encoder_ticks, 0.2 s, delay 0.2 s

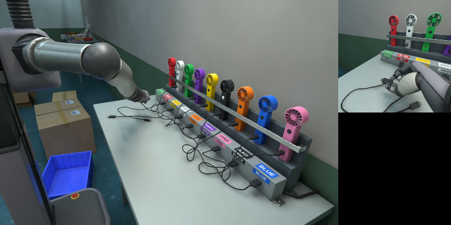R joints 103 62 43 124 -9 16 -27, 443 -51 886, -2 73 -68, 100 3 0, 3, tips 13 28 104, 13 51 105, 6 37 57, -8 35 50. Torso joints 775. Base. Camera 107 -941 1269, 45 78 -43, 87 -49 1
3218,2752,2541,3459,1951,2225,1746,3,13,28,104,13,51,105,6,37,57,-8,35,50,775,0,0,2048

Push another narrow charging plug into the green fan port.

3210,2696,2596,3489,2111,2598,1845,0,14,33,103,14,46,104,6,37,57,-8,35,51,775,0,0,2048
